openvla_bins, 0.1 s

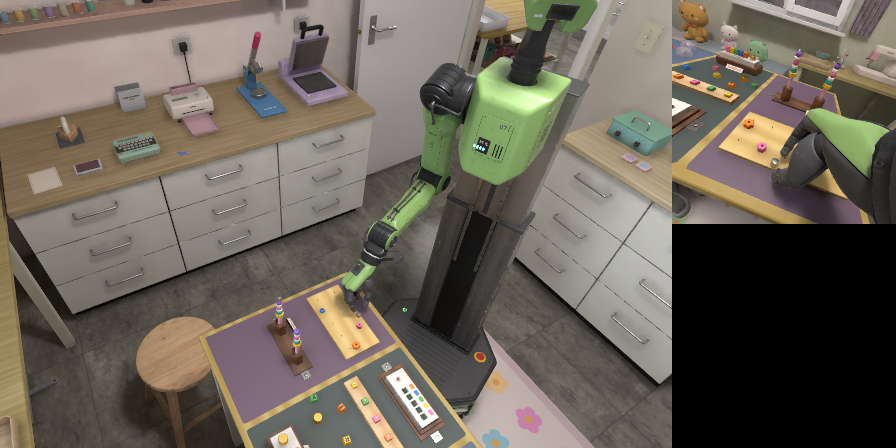R 70 242 1335, 11 87 48, -87 31 -38, 12, tips 15 28 125, 15 66 126, 7 43 74, -10 40 66. Base. Camera 1925, 5 -71 -70

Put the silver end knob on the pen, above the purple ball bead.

128 128 128 128 128 128 32 128 128 128 128 128 128 128 128 128 128 128 128 128 128 128
